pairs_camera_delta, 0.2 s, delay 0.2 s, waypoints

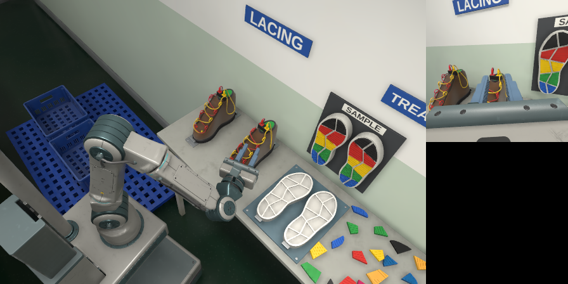R 121 26 981, 45 -72 54, 89 34 -29, 30. Camera 1034, 0 -61 -79

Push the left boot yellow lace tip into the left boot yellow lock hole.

done
